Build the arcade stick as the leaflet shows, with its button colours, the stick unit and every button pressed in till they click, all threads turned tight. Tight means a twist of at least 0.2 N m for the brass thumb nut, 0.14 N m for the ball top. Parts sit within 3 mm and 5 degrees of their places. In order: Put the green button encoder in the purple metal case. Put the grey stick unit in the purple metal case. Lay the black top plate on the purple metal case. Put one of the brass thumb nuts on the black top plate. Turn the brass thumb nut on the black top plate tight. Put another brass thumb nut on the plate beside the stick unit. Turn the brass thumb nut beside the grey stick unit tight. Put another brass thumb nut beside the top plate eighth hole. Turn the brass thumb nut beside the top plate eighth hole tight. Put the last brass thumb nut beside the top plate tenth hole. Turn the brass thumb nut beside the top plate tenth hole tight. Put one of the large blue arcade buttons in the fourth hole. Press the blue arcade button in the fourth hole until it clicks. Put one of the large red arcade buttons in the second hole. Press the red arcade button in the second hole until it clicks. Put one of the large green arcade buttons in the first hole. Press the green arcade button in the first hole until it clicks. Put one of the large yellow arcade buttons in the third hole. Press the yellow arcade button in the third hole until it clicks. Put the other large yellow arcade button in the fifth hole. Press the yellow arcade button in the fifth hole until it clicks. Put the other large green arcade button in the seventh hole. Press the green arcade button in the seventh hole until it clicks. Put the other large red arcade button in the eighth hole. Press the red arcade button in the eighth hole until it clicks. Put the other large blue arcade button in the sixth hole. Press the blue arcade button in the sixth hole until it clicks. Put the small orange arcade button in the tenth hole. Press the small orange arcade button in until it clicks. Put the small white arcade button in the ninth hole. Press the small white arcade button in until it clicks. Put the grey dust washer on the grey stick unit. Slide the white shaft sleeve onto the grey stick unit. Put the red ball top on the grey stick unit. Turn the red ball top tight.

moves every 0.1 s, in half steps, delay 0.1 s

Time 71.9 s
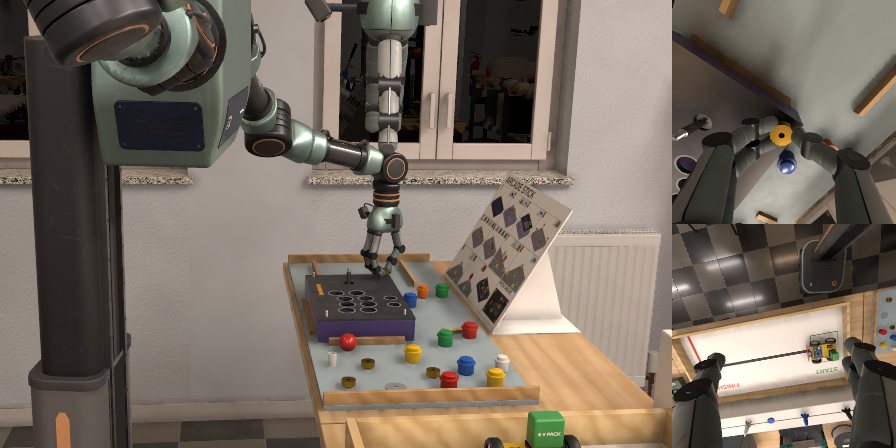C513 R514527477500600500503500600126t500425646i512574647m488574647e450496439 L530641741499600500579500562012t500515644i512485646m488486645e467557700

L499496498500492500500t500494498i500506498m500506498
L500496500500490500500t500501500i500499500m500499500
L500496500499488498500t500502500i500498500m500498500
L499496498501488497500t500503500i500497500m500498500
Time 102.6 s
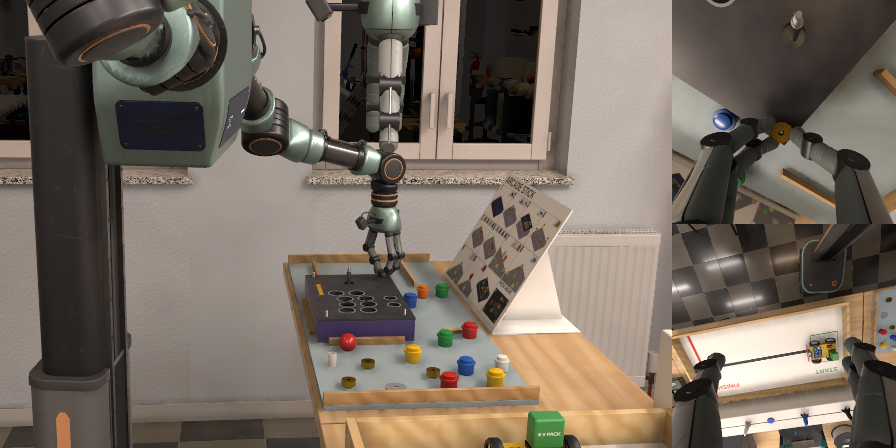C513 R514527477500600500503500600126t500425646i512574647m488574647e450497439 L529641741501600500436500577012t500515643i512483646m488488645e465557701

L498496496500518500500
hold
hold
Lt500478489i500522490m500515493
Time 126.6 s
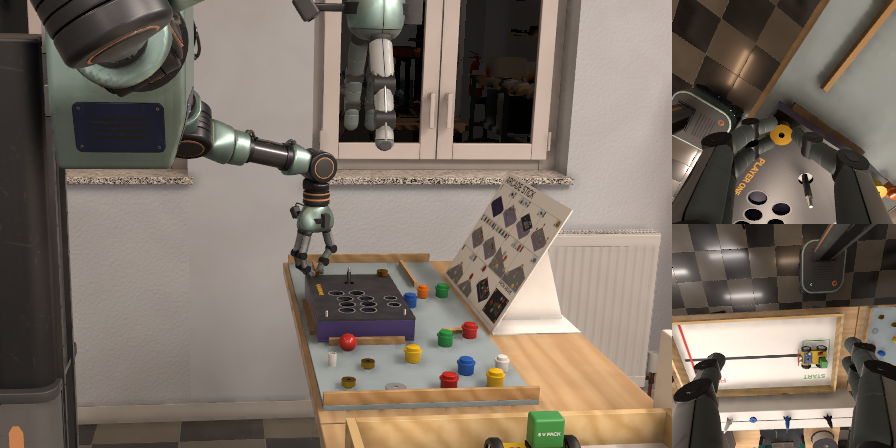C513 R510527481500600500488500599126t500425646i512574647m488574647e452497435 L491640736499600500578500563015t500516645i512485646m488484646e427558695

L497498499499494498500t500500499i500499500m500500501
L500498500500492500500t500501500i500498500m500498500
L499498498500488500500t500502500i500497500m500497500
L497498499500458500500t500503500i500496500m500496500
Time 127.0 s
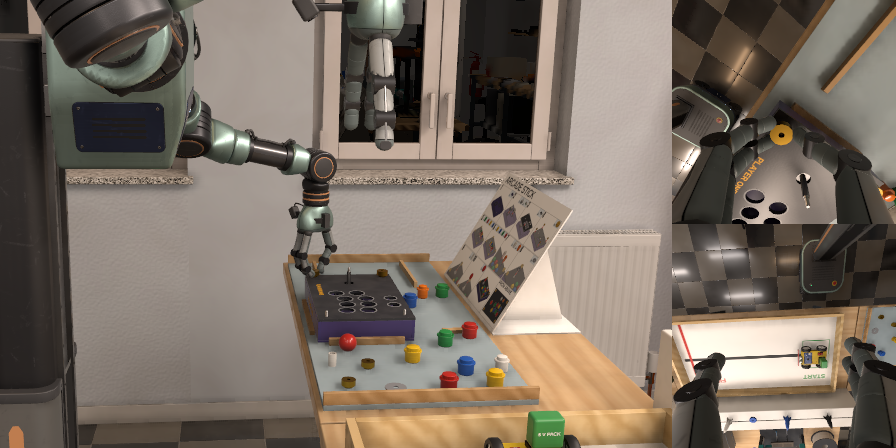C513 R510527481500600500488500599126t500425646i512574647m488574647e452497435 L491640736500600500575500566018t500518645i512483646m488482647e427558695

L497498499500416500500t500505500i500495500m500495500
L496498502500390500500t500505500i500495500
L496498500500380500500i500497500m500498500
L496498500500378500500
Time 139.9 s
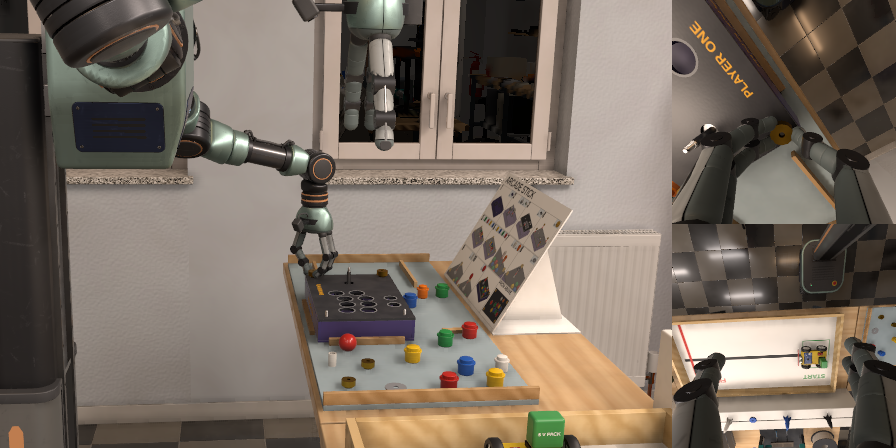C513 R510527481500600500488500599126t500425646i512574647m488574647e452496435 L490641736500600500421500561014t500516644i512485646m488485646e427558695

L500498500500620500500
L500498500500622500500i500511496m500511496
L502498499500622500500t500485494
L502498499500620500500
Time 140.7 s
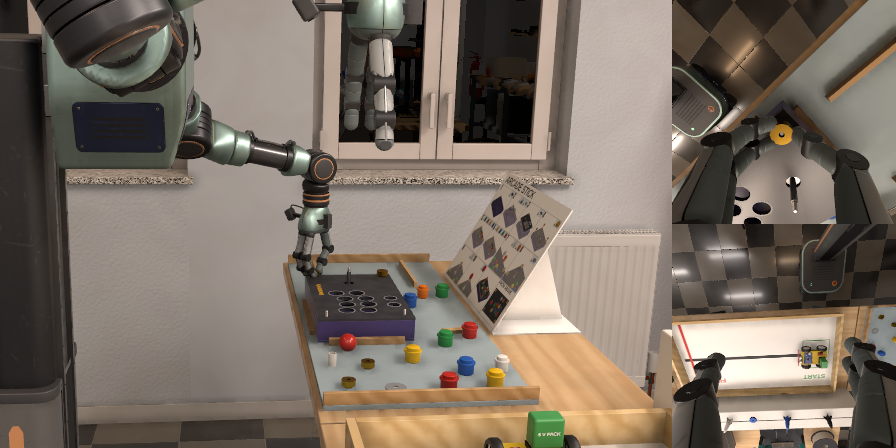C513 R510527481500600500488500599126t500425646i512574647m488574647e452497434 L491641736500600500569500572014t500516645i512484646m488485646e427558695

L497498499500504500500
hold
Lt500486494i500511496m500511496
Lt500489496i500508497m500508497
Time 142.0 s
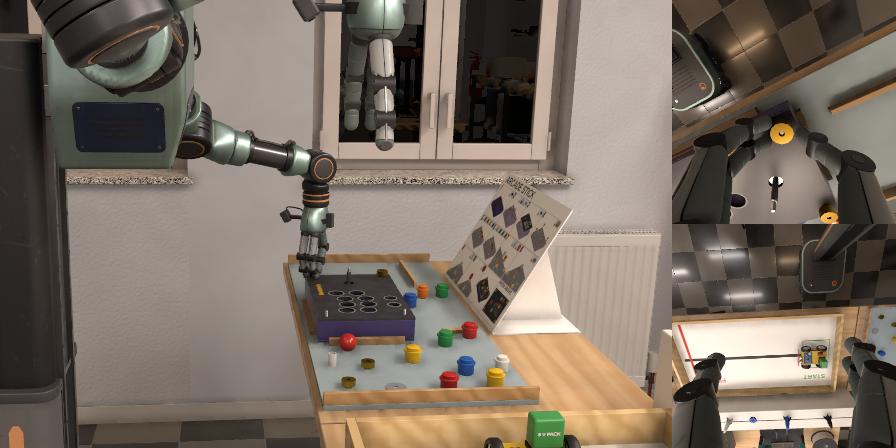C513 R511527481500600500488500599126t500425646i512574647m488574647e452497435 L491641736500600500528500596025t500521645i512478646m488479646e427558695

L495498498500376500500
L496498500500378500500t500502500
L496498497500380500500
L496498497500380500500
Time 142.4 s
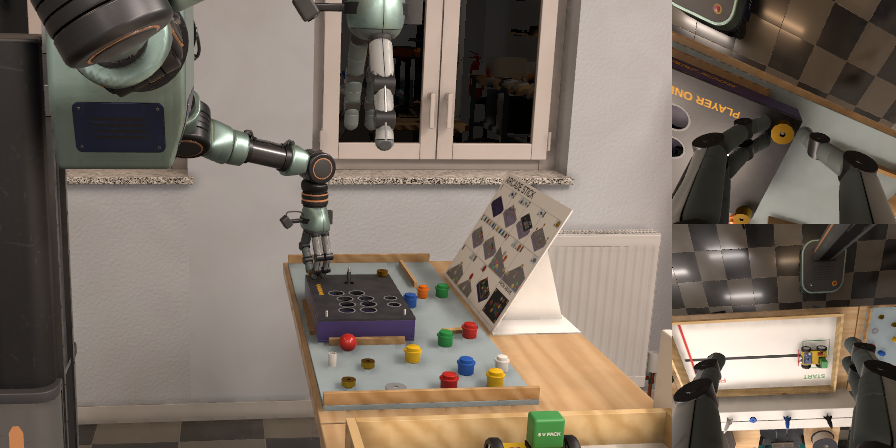C513 R510527481500600500488500599126t500425646i512574647m488574647e452497434 L491641736500600500445500584029t500523645i512478646m488477646e427558695

L496498497500378500500
L496498497500380500500
L498498496500380500500
L499498498500378500500
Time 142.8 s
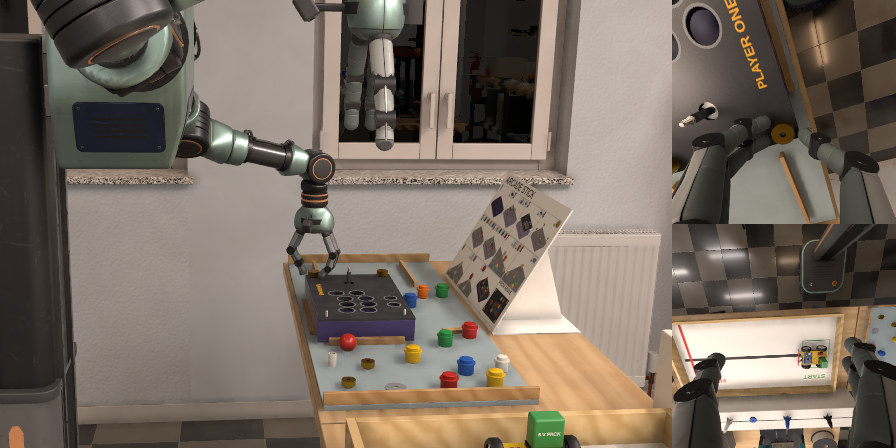C513 R510527481500600500488500599126t500425646i512574647m488574647e452497434 L490641736500600500401500514030t500524645i512477646m488477646e426558695

L499498498500376500500
L499498498500378500500
L500498496500378500500
L501498497500376500500
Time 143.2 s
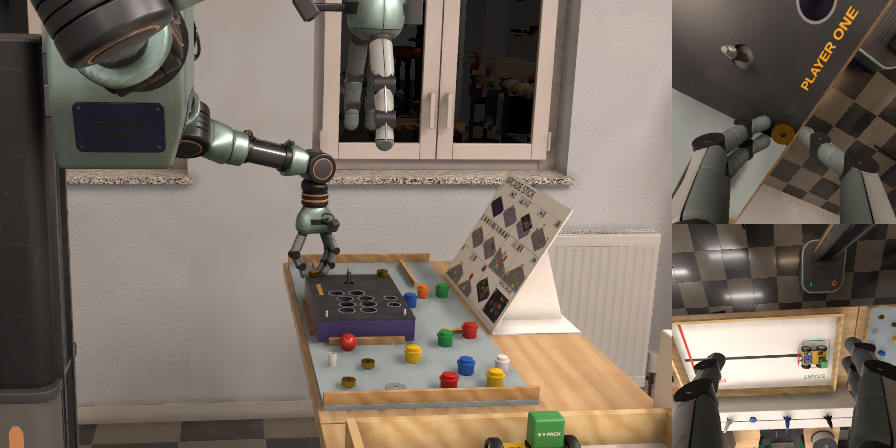C513 R510527481500600500488500599126t500425646i512574647m488574647e452497435 L490641736500600500424500435030t500524645i512477646m488477646e427558695

L499498498500380500500
L500498500502380499500
L500498500502376499500
L500498500500378500500
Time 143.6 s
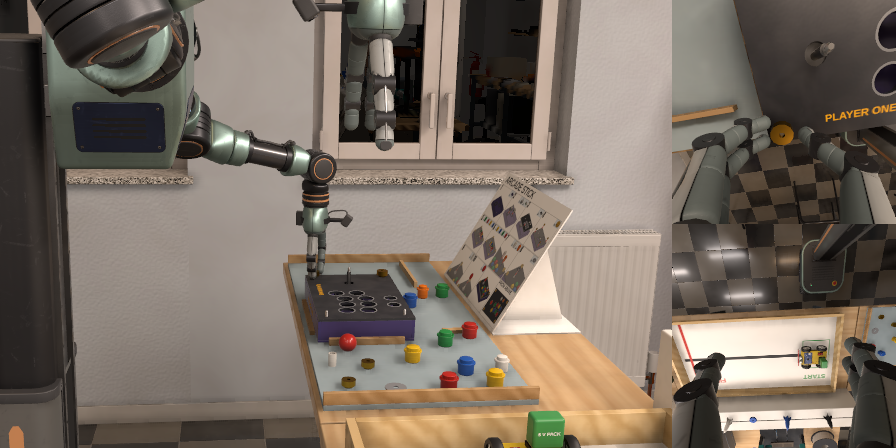C513 R510527481500600500488500599126t500425646i512574647m488574647e452497435 L491641735500600500500500400030t500524645i512477646m488477646e427558695

L500498500499376498500
L500498500500378500500
L500498500500380500500
L500498500500378500500
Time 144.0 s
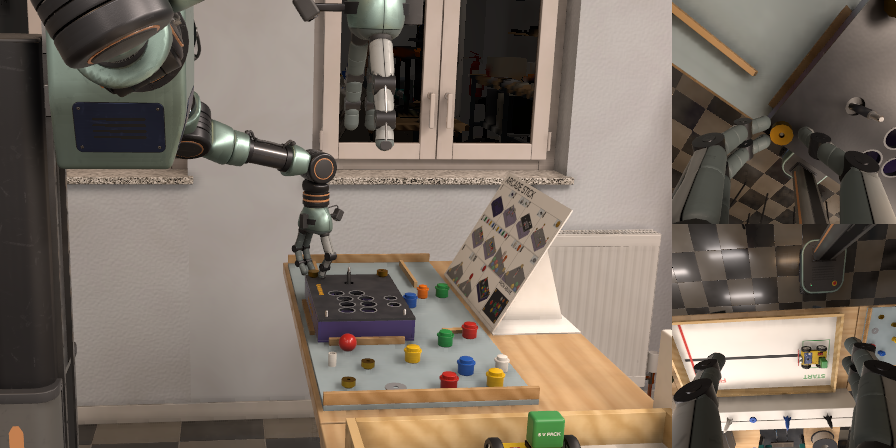C513 R510527481500600500488500599126t500425646i512574647m488574647e452497435 L491641736500600500575500434030t500524645i512477646m488477646e427558695

L498498501500378500500
L498498501500382500500
L498498501500414500500
L498498501502462499500
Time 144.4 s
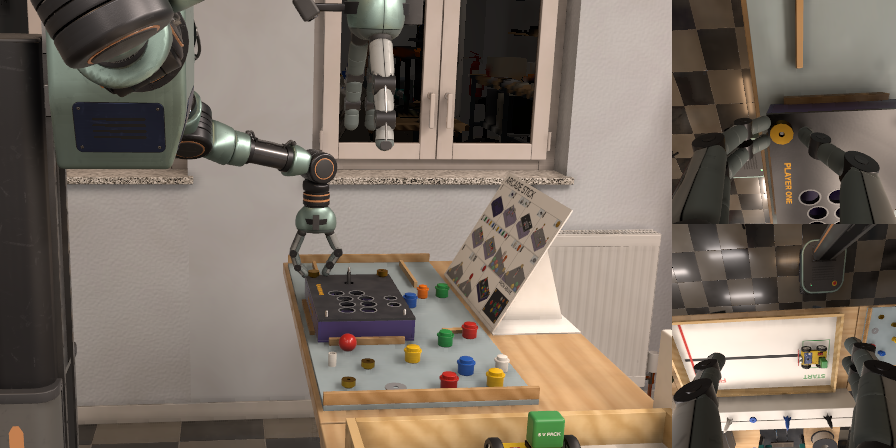C513 R510527481500600500488500599126t500425646i512574647m488574647e452497434 L491641736500600499599500513030t500524645i512477646m488477646e428558695

hold
L497498499500500500500
hold
Lt500499500i500501500m500502500
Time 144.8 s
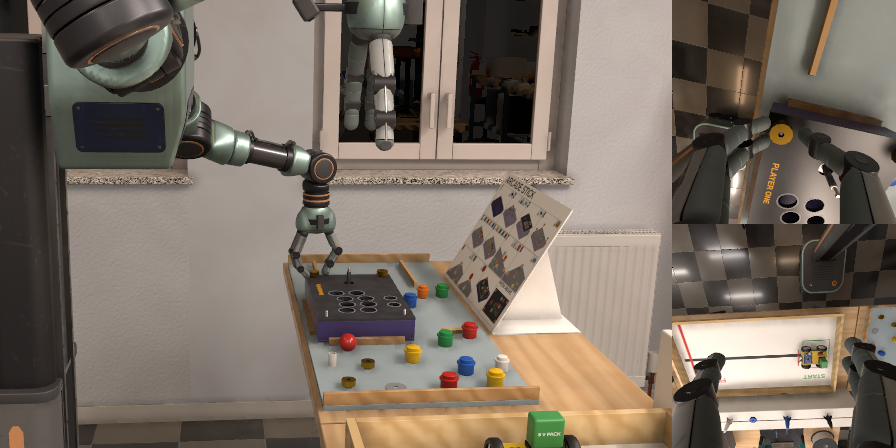C513 R510527481500600500488500599126t500425646i512574647m488574647e452497434 L491641736500600500596500530030t500524645i512477646m488477646e427558695

L499498498500504500500t500490500i500510500m500510500
L499498498500506500500t500489500i500511500m500511500
L499498498500510500500t500489500i500510500m500510500
L500498500500510500500t500496498i500503498m500504498
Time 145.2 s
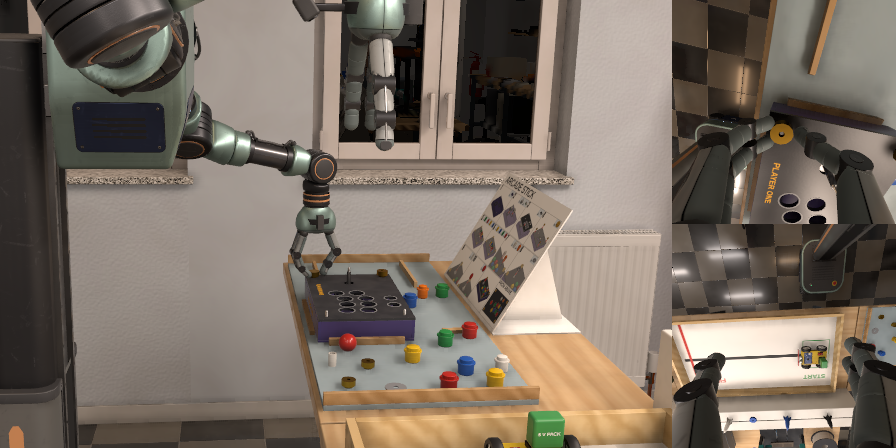C513 R510527481500600500488500599126t500425646i512574647m488574647e452497434 L491641736500600500596500528018t500518645i512483647m488483647e427558695

L500500500500510500500t500483490i500513493m500513493
L500500500500512500500t500472482i500523488m500523488
L497498499500544500500t500470482i500524488m500524488
L497496499499586498500t500470483i500526488m500526488
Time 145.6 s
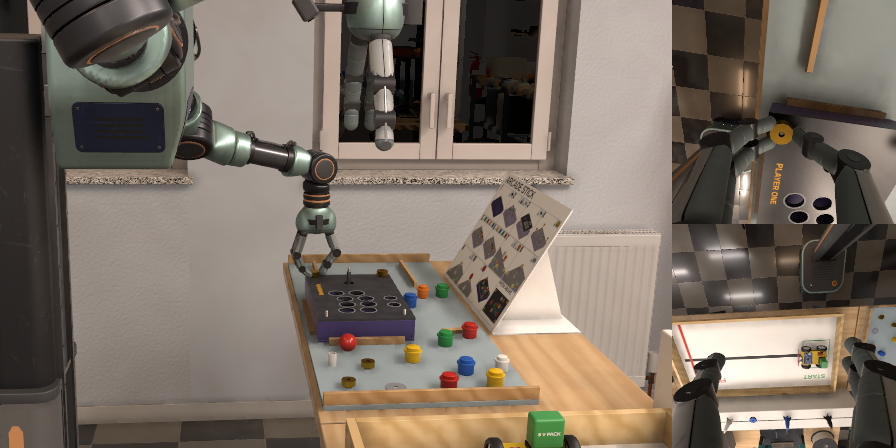C513 R510527481500600500488500599126t500425646i512574647m488574647e452497435 L491641736500600500598500520015t500516644i512484646m488484646e428559695

L496496497499614498500
L496494497501620497500
L497496499501618497500m500524489
L496496500500618500500
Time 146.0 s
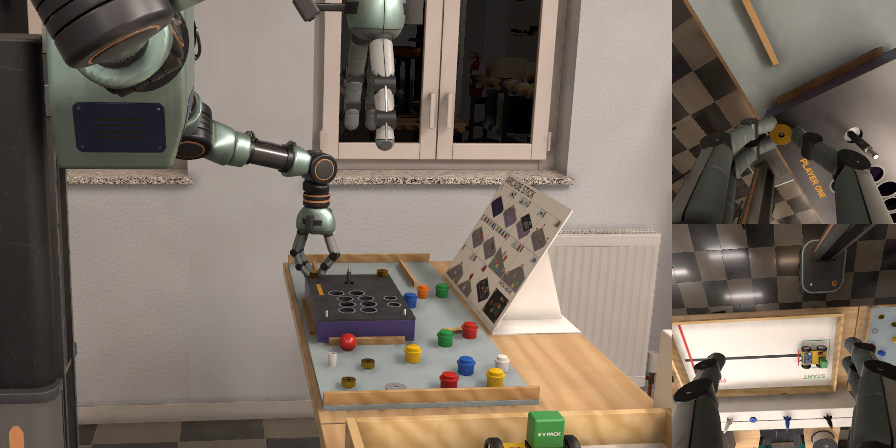C513 R510527481500600500488500599126t500425646i512574647m488574647e452497434 L491641735500600499588500453013t500515644i512484645m488486645e427558695

L496496500500620500500
L496496500500620500500
L496494502499622498500
L496496502499620498500
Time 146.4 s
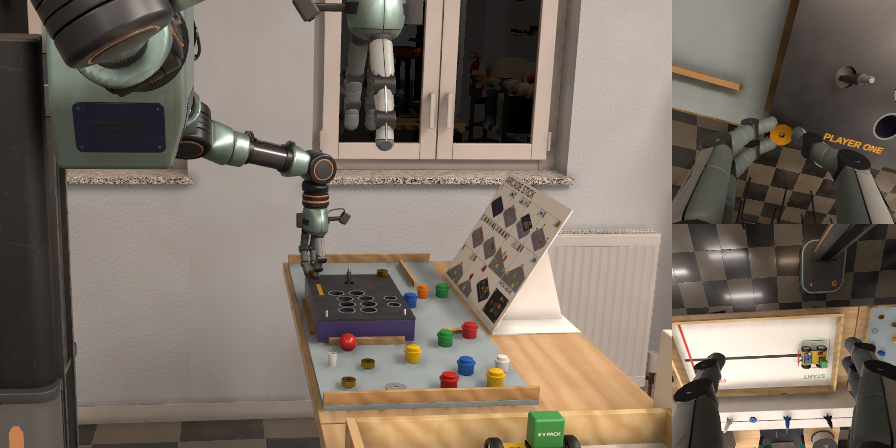C513 R511527481500600500488500599126t500425646i512574647m488574647e452497434 L491641735500600500524500403013t500515644i512485645m488486645e427558695

L496496502499618498500
L496494502500618500500
L497496504500620500500
L499496503500620500500
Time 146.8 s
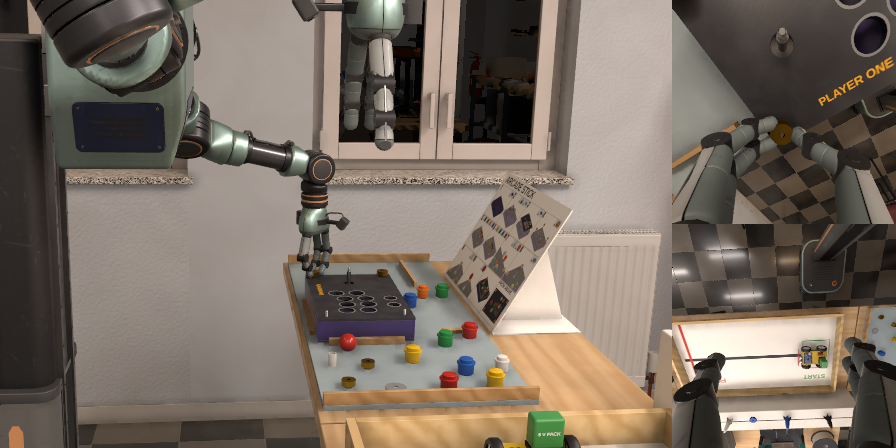C513 R510527481500600500488500599126t500425646i512574647m488574647e452497434 L490641735500600499444499417013t500515644i512485645m488486645e427558695

L499494503500604500500
L499494503500586500500
L499496503500572500500
L499494503499568498500
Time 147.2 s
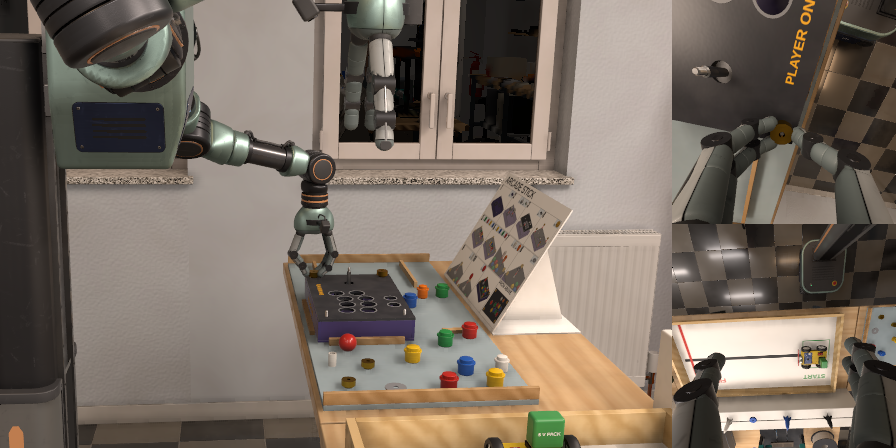C513 R510527481500600500488500599126t500425646i512574647m488574647e452497434 L490641736499600500403499476013t500516644i512485645m488486645e427558695

L499494503500566500500
L501496502500568500500
L501494502500568500500
L501494502500568500500
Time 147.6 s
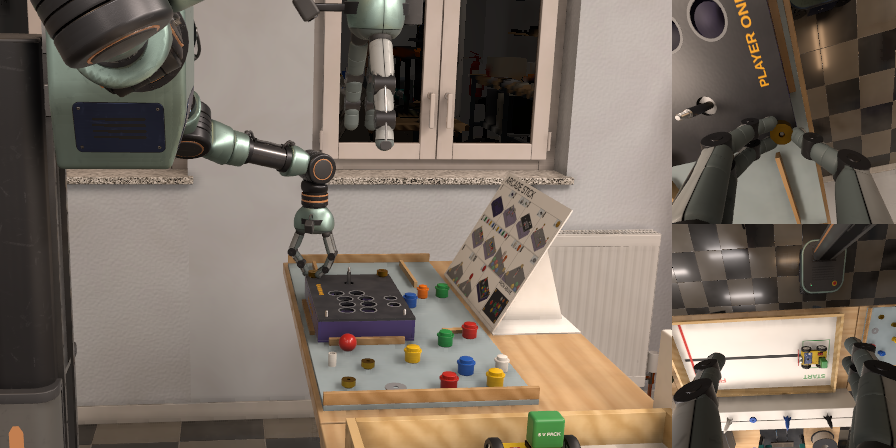C513 R510527481500600500488500599126t500425646i512574647m488574647e452497434 L490641736499600500403499523013t500515644i512485645m488486645e427558695

L501496502500568500500
L501494502500568500500
L500494500500566500500
L500496500502566499500
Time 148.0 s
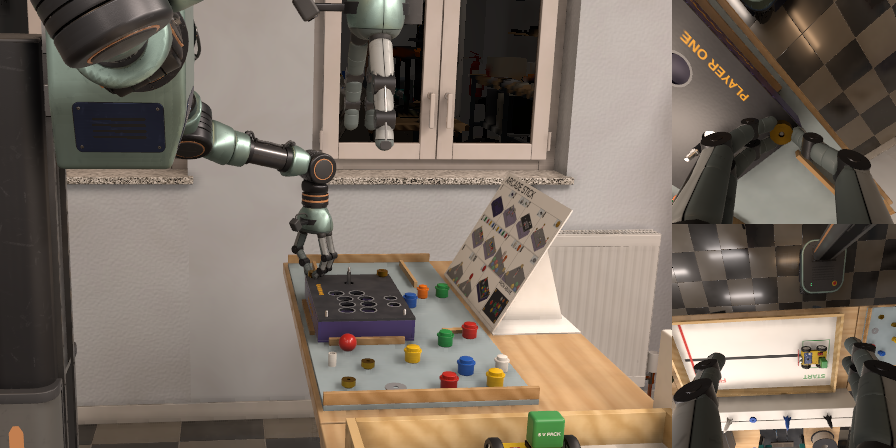C513 R510527481500600500488500599126t500425646i512574647m488574647e452497435 L490641736499600499424500565013t500515644i512484646m488486645e428558695

L500496500502554499500
L496496497500538500500i500528486m500518491
L494496497498526501500i500530485m500514493
L494496497500522500500
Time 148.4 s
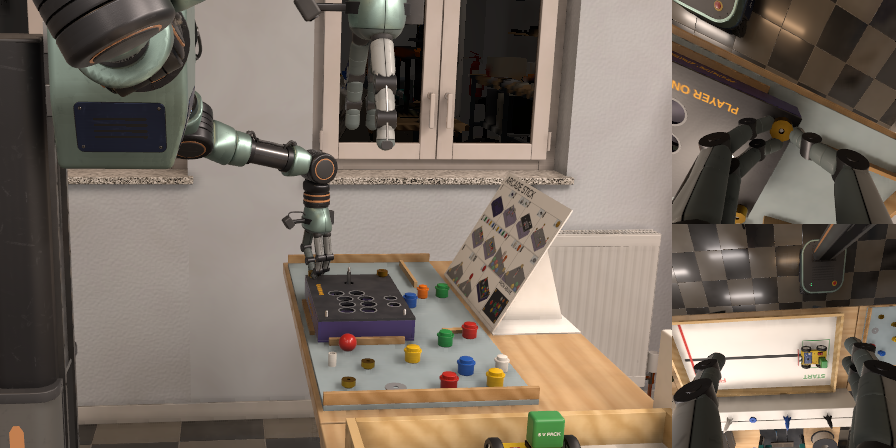C513 R511527481500600500488500599126t500425646i512574647m488574647e452497435 L491641737500600500454500589010t500514643i512482646m488492644e428558695

L494496497500522500500
L494496497500522500500
L493496495500522500500i500533484m500510495
L493498495501522502500i500534483m500503499
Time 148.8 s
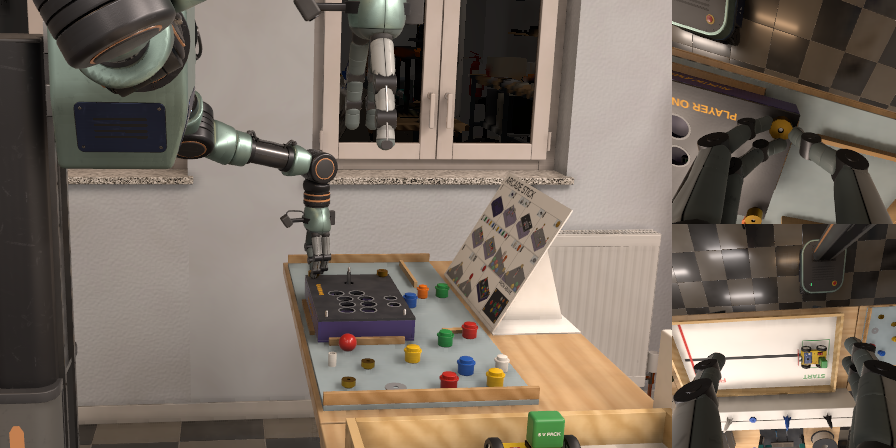C513 R511527481500600500488500599126t500425646i512574647m488574647e452497434 L492641737500600500468500595007t500513643i512480647m488497641e428558695

L493498495501522502500
L493498495501524502500
L496496497500500500500
Li500535482m500501500
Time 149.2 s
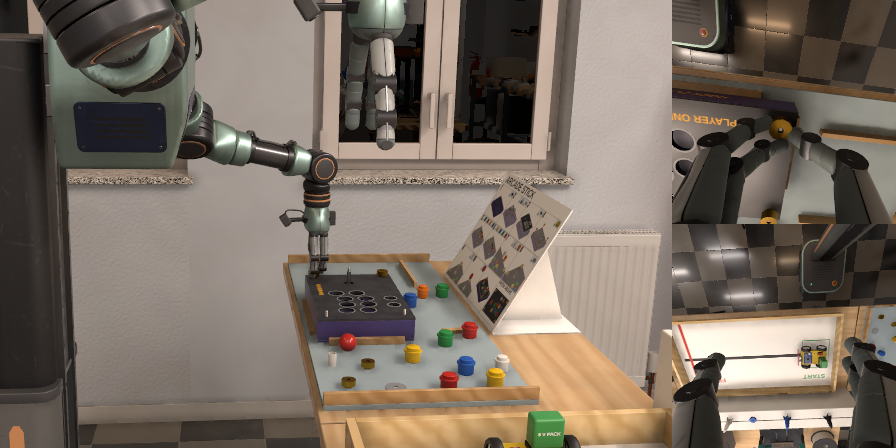C513 R511527481500600500488500599126t500425646i512574647m488574647e452497434 L492641737500600500483500599007t500513643i512480647m488498641e428558695

hold
hold
hold
L496498497500512500500i500536481m500500501
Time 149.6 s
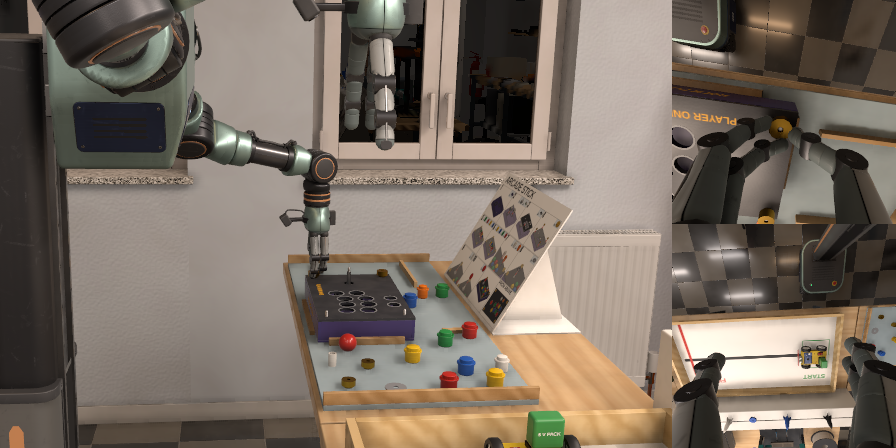C513 R511527481500600500488500599126t500425646i512574647m488574647e452497434 L492641737500600500478500598007t500513643i512480647m488498642e428558695

L496498497500522500500
L496498497500520500500
Li500536480m500498501
L496498497
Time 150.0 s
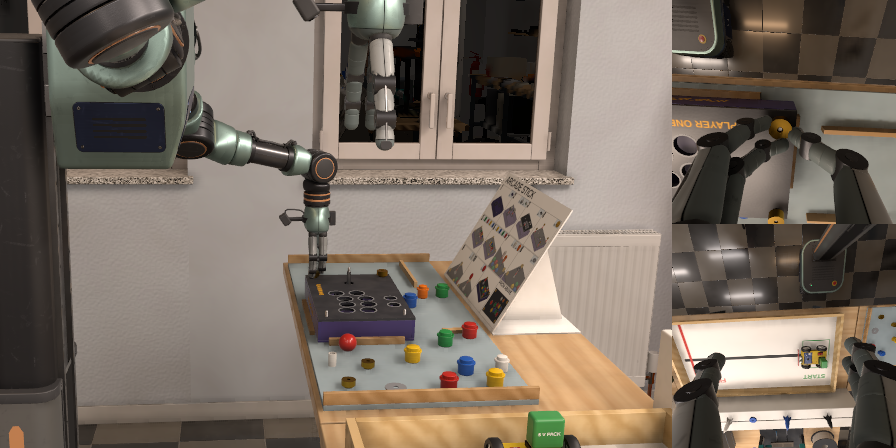C513 R511527481500600500488500599126t500425646i512574647m488574647e452497434 L492641737501600500488500599007t500513643i512479647m488499642e428558695

hold
Li500537480m500497502
hold
Lt500479489i500530486
Lt500492497i500511497m500499501
L496496497501500502500t500501500i500499500m500499500
Lt500502500i500498500m500498500
L496496497t500503500i500497500m500496500
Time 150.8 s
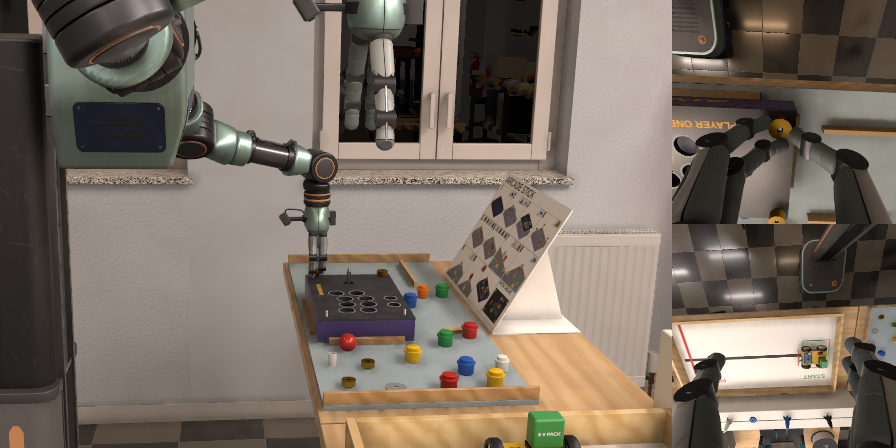C513 R511527481500600500488500599126t500425646i512574647m488574647e452497434 L492641737500600500488500599009t500514644i512478647m488498642e428558695

L496496497t500504500i500497500m500494501
L496492497t500514501i500490500m500475504
L499478489500496500500t500516501i500489499m500467505
L503466476500488500500t500513501i500494499m500462504
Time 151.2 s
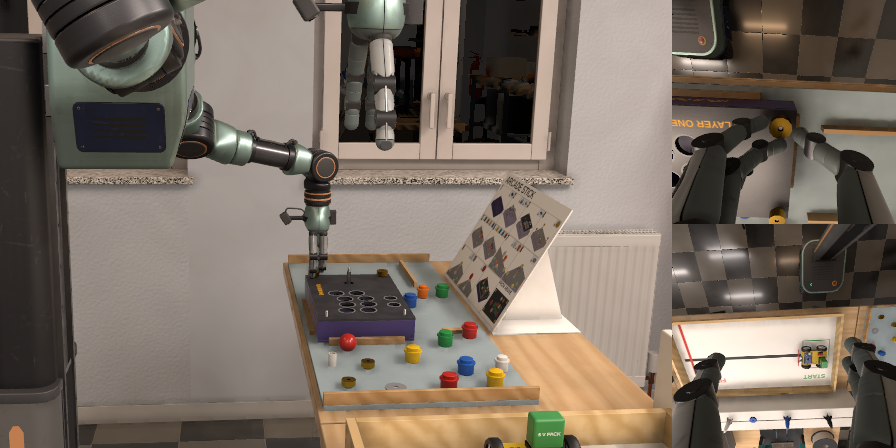C513 R510527481500600500488500599126t500425646i512574647m488574647e452497434 L492640737500600500489500599020t500520644i512473647m488494641e428558695

L512464448500472500500m500481502
L519474419500454500500m500497501
L526486394500440500500t500502500m500505500
L530494381500430500500m500505500
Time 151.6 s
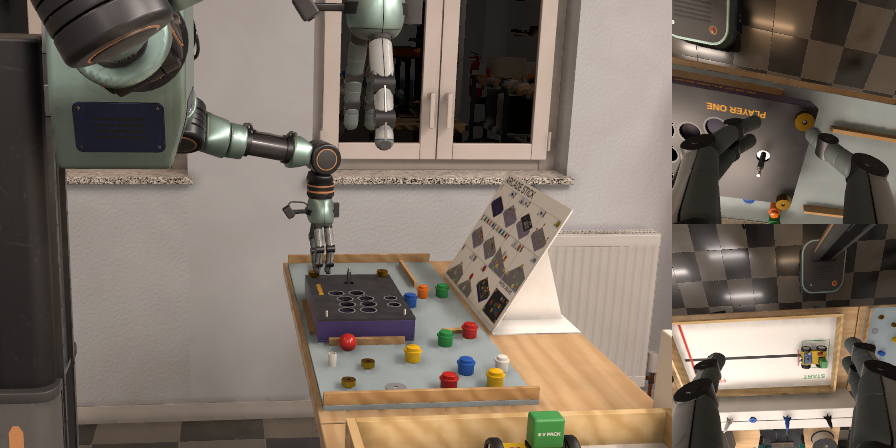C513 R510527481500600500488500599126t500425646i512574647m488574647e452497434 L494634727500600500470499596051t500533645i512467646m488462646e423556696

L530500376500428500500
L531502373500426500500
L532502375499426498500
L531502378499426498500
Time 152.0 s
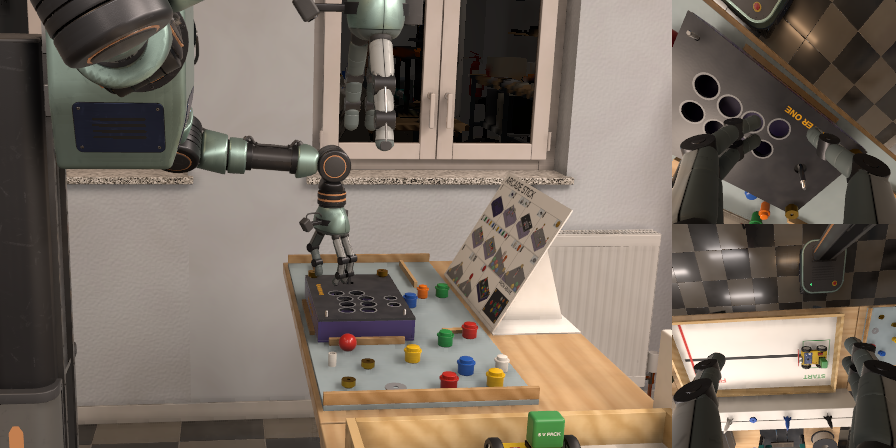C513 R510527481500600500488500599126t500425646i512574647m488574647e452496435 L500634702499600501429499570050t500534645i512467646m488466646e423566688

L530504376500426500500
L530504376500428500500
L531506378500428500500
L529510379500428500500
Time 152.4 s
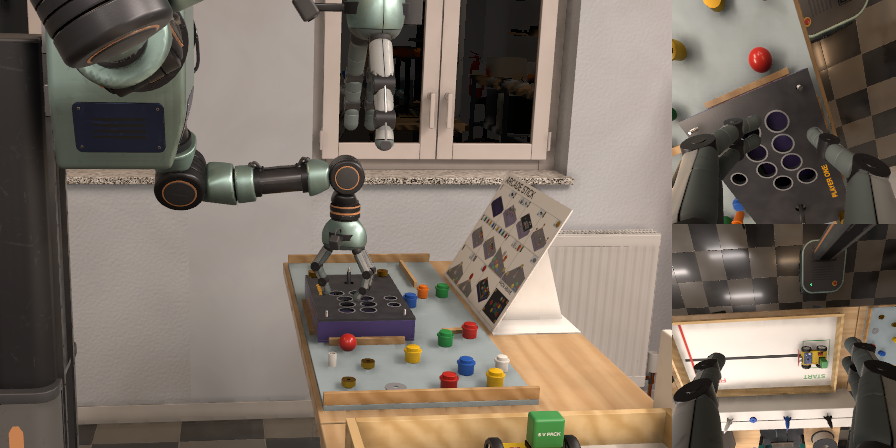C513 R510527481500600500488500599126t500425646i512574647m488574647e452496435 L507635677500600501403499525050t500534645i512467646m488467646e428580669

L530514376499428498500
L528518384499432498500
L525516397500438500500
L521514411500446500500
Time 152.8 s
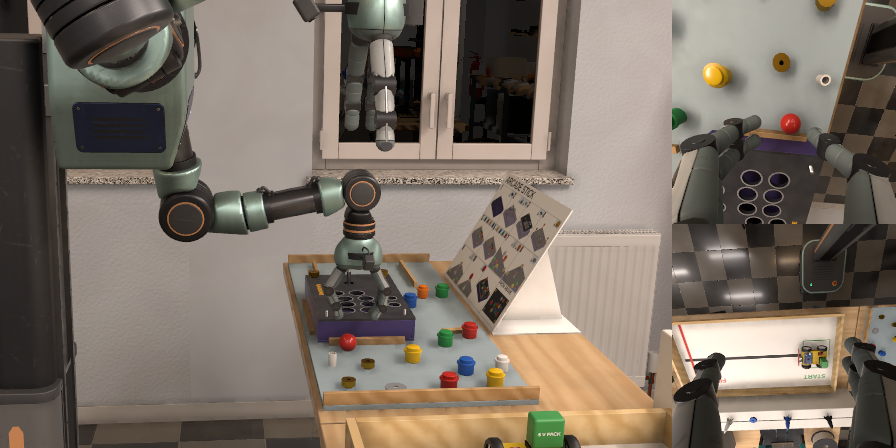C513 R511527481500600500488500599126t500425646i512574647m488574647e452496435 L514638652500600500403500475050t500534645i512467646m488467646e435588644

L515510432500460500500
L510510451500470500500
L505504477
L501500493499496498500
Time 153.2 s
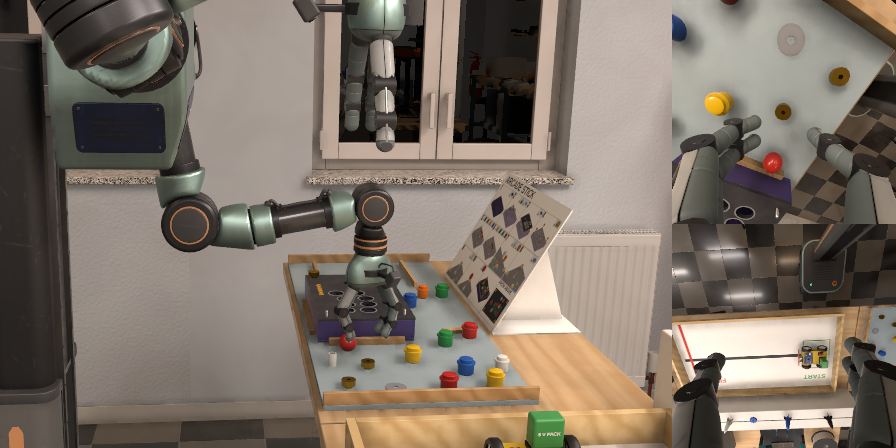C513 R511528480500600500488500599126t500425646i512574647m488574647e452496435 L518641637499600501415500447050t500534645i512467646m488467646e439589627

hold
hold
L497500504500500500500
hold
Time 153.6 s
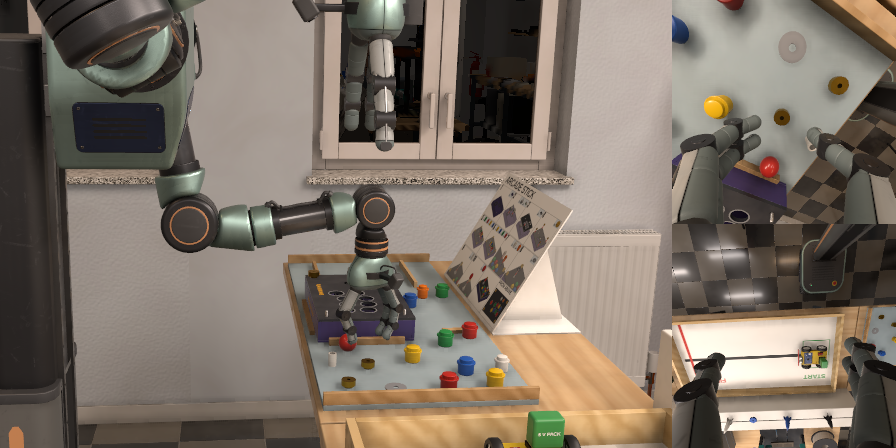C513 R510527481500600500488500599126t500425646i512574647m488574647e452496435 L518641636500600500416500445050t500534645i512467646m488467646e439589626

hold
L498498501
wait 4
L497500504
hold
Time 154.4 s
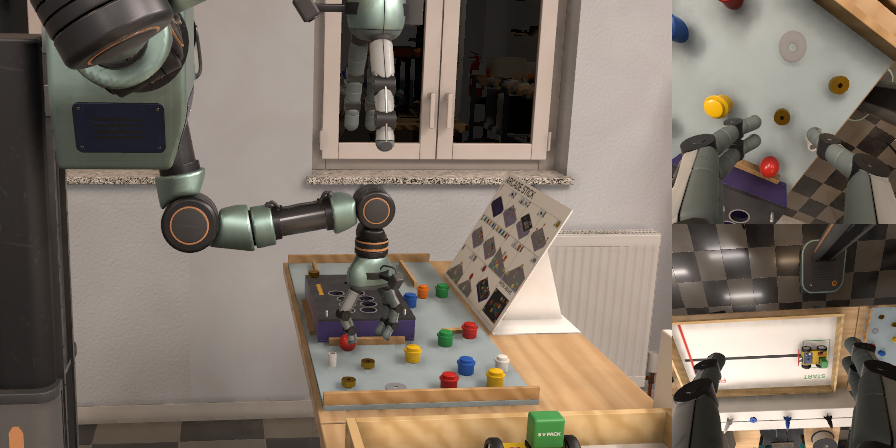C513 R511527481500600500488500599126t500425646i512574647m488574647e452497434 L518641636500600500416500445050t500534645i512467646m488467646e439589626

hold
hold
L497518504t500492500i500508500m500508500
L497538504t500489500i500512500m500512500
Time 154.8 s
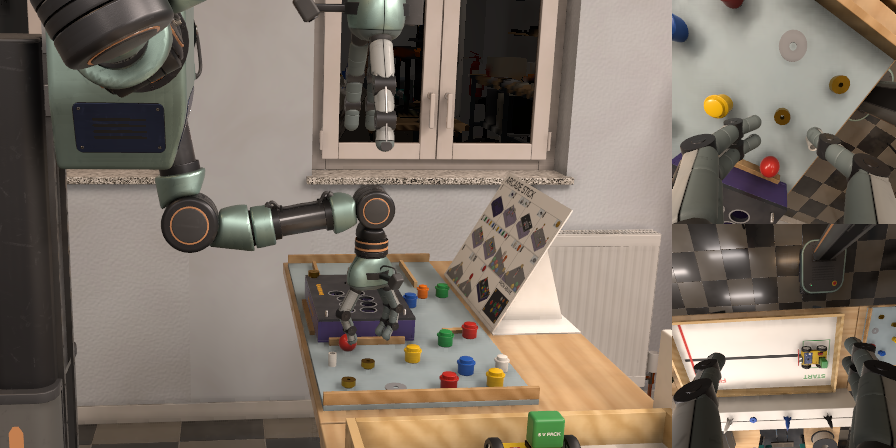C513 R511527481500600500488500599126t500425646i512574647m488574647e452497434 L518641636500600500416500445050t500534645i512467646m488467646e439589627

L497554504499500498500t500489500i500512500m500512500
L498554501t500489500i500512500m500512500
L498542501t500498500i500502500m500502500
L498522501t500486496i500510497m500510497
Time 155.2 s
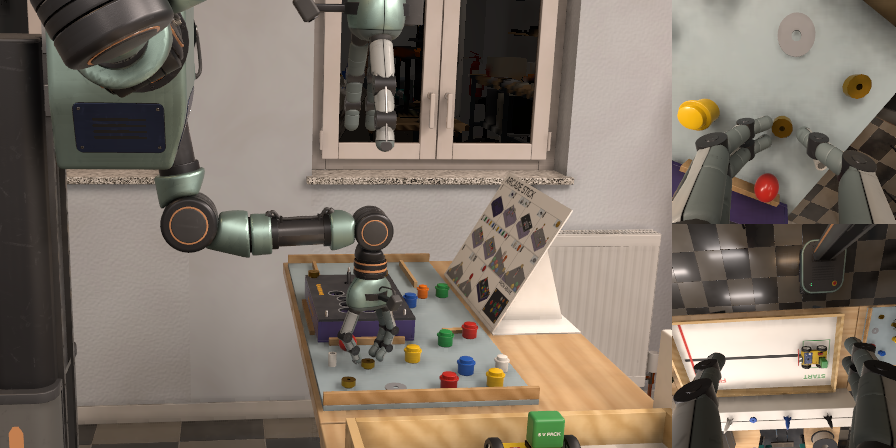C513 R511527481500600500488500599126t500425646i512574647m488574647e452497434 L518652637500600500416500445023t500521645i512481647m488480646e439589628

L498508501t500496500i500504500m500505500
Lm500504501
Lt500493497i500506498m500505498
Lt500479490i500516493m500515493
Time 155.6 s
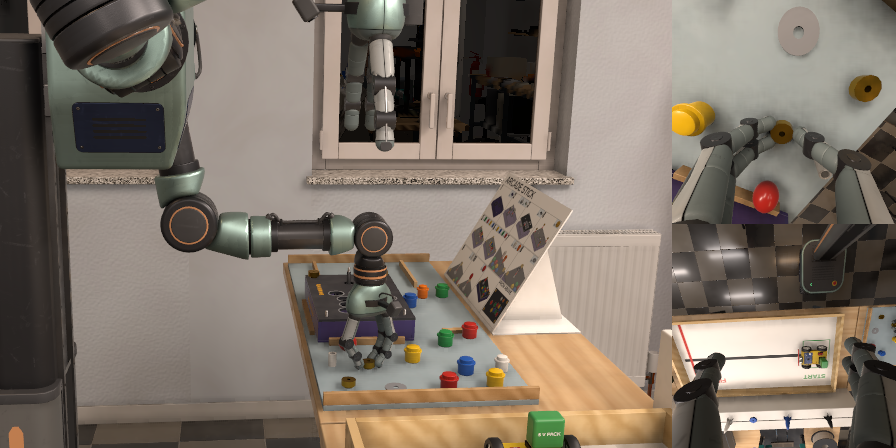C513 R510527481500600500488500599126t500425646i512574647m488574647e452497434 L518654637500600500416500445018t500518645i512483647m488483647e439589628

Lt500469482i500525488m500524488
hold
Lt500470483i500526488m500524489
Lt500471483
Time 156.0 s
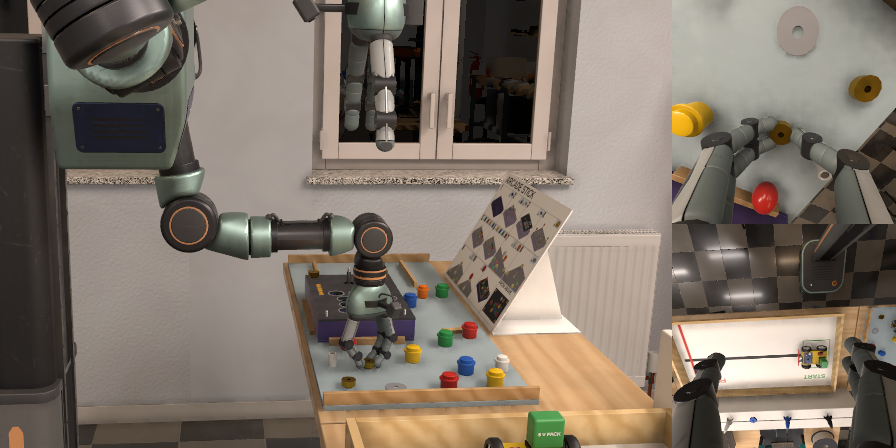C513 R511527481500600500488500599126t500425646i512574647m488574647e452497435 L518654636500600500416500445013t500514643i512484646m488485645e439589628

hold
hold
L493480508500484500500
L487462518500464500500
L477456533500434500500
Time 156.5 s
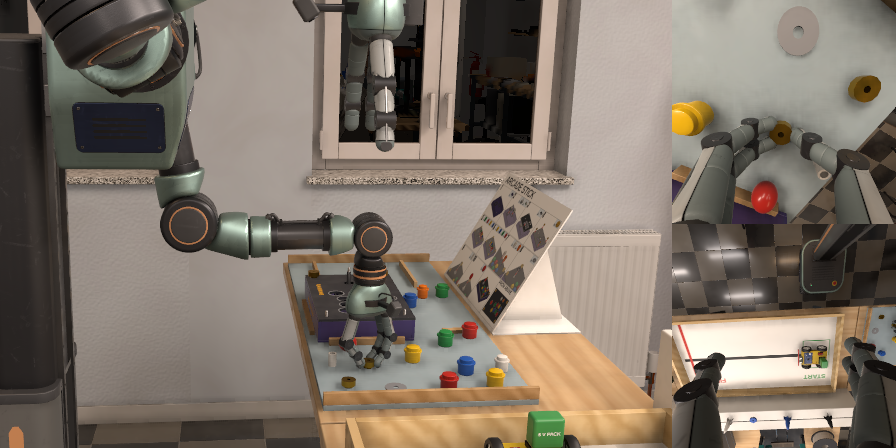C513 R511527481500600500488500599126t500425646i512574647m488574647e452497435 L518653637500600500419500442013t500514643i512484646m488485645e439589628

L468462545500406500500
L465470552498392501500
L465472553498388501500
L467476552500390500500
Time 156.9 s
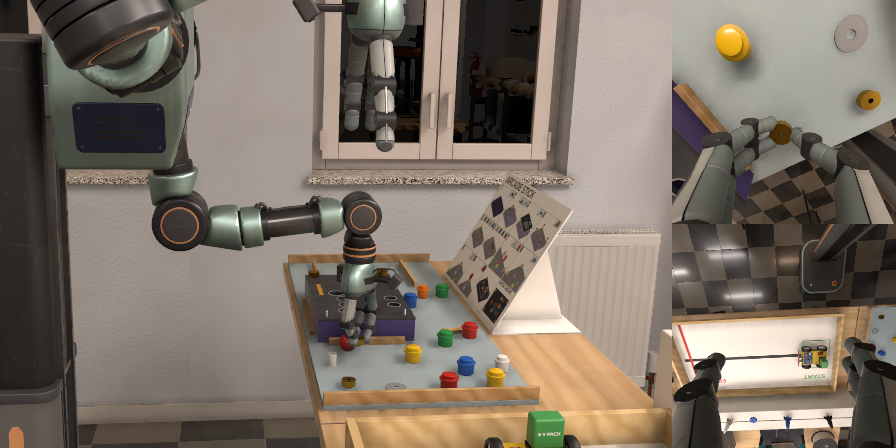C513 R510527481500600500488500599126t500425646i512574647m488574647e452497434 L512645645500600500465500406013t500514643i512484646m488485645e433589635

L466476551500388500500
L465476552500388500500
L465476552500388500500
L466478551500390500500
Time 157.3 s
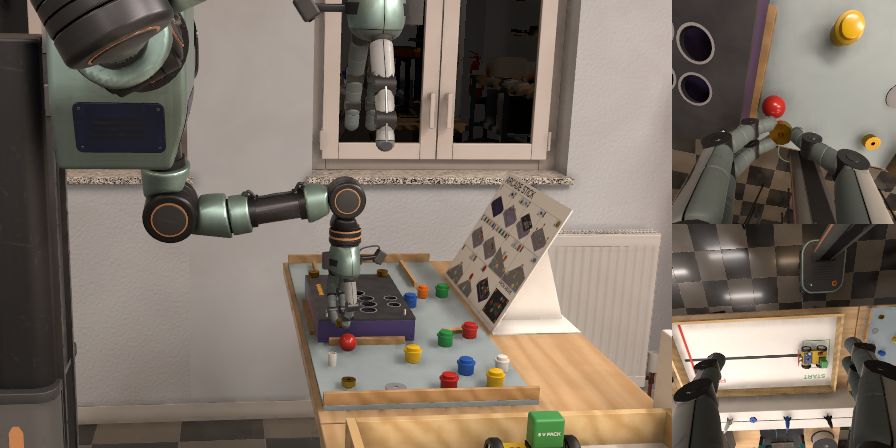C513 R511527481500600500488500599126t500425646i512574647m488574647e452497435 L506640655500600500541500409013t500514643i512484646m488485645e426588648

L467478548498394501500
L472484541498412501500
L477492533500430500500
L489498517500460500500
